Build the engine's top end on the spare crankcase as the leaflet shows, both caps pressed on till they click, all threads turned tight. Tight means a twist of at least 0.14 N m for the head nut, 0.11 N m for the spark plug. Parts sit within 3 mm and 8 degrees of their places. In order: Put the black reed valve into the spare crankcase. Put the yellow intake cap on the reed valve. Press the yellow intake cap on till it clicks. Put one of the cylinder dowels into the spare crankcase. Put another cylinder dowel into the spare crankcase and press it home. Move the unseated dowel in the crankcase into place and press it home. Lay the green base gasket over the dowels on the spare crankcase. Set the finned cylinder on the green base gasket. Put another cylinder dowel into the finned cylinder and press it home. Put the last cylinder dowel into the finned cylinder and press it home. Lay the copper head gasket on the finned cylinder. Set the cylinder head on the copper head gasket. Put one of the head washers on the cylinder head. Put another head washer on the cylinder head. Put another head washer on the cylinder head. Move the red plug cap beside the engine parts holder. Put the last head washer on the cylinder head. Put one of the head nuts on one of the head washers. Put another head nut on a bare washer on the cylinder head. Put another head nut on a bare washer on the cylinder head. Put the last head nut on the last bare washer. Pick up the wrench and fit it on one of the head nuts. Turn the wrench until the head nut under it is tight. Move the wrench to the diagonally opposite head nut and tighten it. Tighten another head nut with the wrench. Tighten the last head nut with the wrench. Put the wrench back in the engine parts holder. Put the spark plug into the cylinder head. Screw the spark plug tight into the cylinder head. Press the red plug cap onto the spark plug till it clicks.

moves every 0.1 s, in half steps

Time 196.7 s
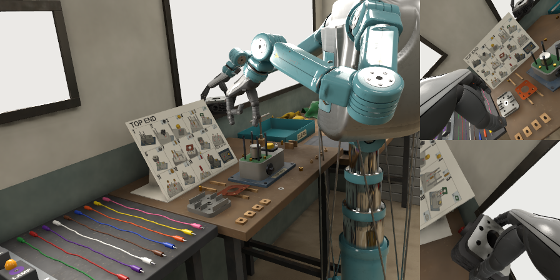C515 R502565651495600500401495514096t513490623i523606623m505605626e594530675 L517555499500600500579500438040t515491625i515416625m506457574e579534433

R576478492t502548498e559478535
R581490481e559480530
R569490463e541484520
R541492437498500499500t502547498i497458503
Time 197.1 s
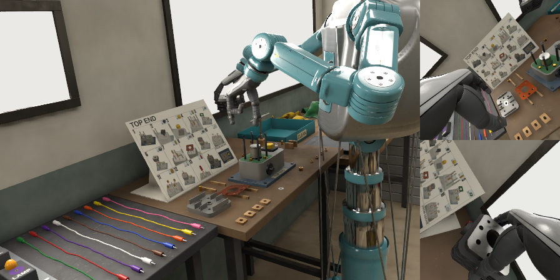C515 R517564646495600500401495514096t515490623i522607623m505606626e605527681 L517555500500600500579500438040t515491625i515416625m506457574e579534433

R515492417
R494492401
R486492393
R483492390
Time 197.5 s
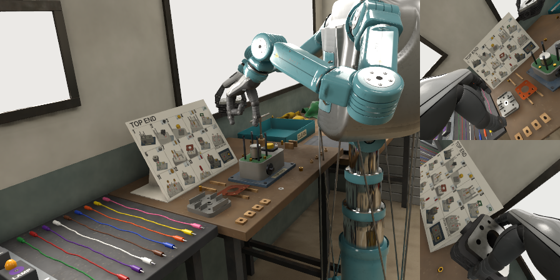C515 R516565626496600500401496514096t516491623i521606623m504605626e596534673 L517555499500600500579500438040t515491625i515416625m506457574e579534433

R483490390
R481490391
R482492392497500501500
R482492392e438516422
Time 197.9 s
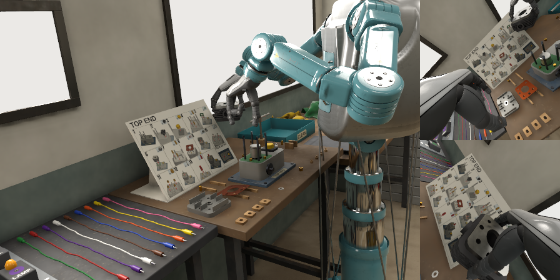C515 R512565603496600499401496515096t517490623i521607623m504606626e581541658 L517555499500600500579500438040t515491625i515416625m506457574e579534433

R483492390e440510419
R483490390t498546499e443506416
R485490391e449502412
R484490392e456498411
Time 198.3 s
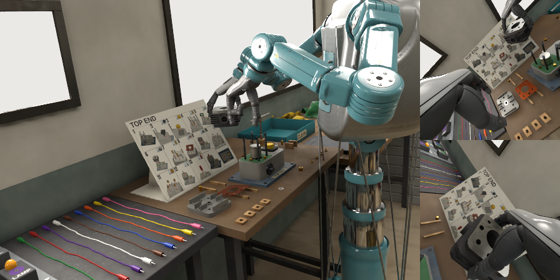C515 R508565580496600499401496514096t516490623i521606623m504604626e569543640 L517555499500600500579500438040t515491625i515416625m506457574e579534433

R483490394t498546498i500459503e461494411
R485492401497500501500e467490417
R486490413e475488428
R492490435e484488443
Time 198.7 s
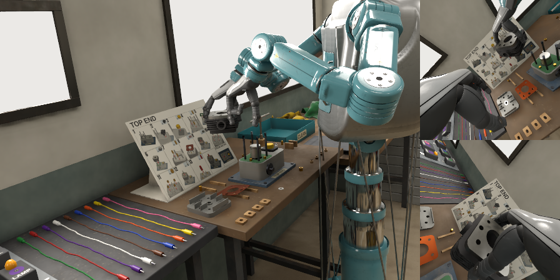C515 R504565561496600498401496515096t516490623i522606623m505605626e562542622 L517555499500600500579500438040t515491625i515416625m506457574e579534433

R495490456e491490461
R498492479e495494482
Re497496497
R500490500t498546499m500468499
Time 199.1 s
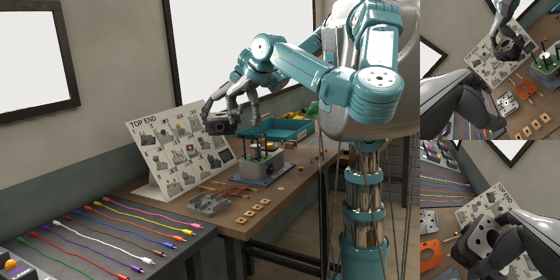C515 R503565557496600498401496515096t516490623i522607623m505606626e561541617 L517555499500600500579500438040t515491625i515416625m506457574e579534433

hold
hold
hold
hold
R504490502
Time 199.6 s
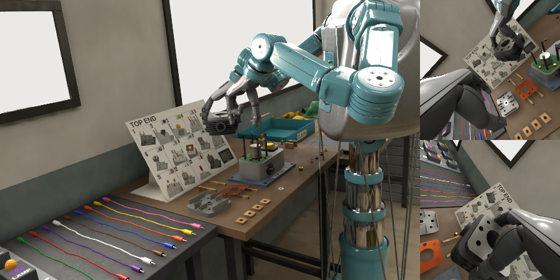C515 R503565556495600498401496515096t513489623i522605623m505605626e561541617 L517555499500600500579500438040t515491625i515416625m506457574e579534433

Rt502546499m500470499
hold
hold
B500501499
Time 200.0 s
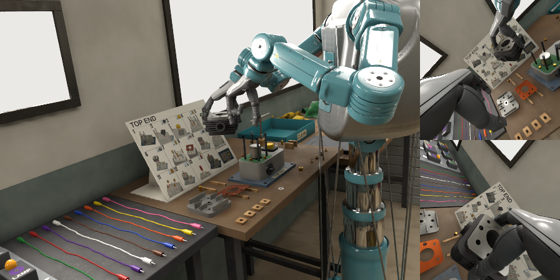C515 R504565557495600498401496515096t515489623i522606623m505605626e561541617 L517555499500600500579500438040t515491625i515416625m506457574e579534433

B497505492
B492513480
B487522465
Rt501545499i498458503m500469498 B482530452
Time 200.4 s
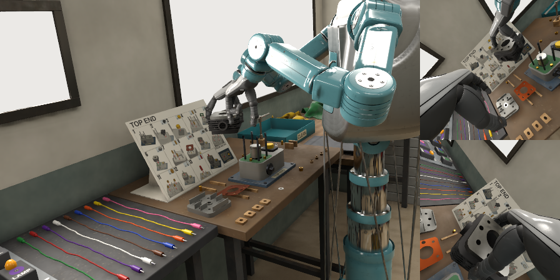C515 R507565559495600498403496522096t515490623i522606623m505605627e567541615 L516555500500600500574500432040t515491625i515416625m506457574e575534430

B478538442
R501490498 B476543434
B475546429
B475547428
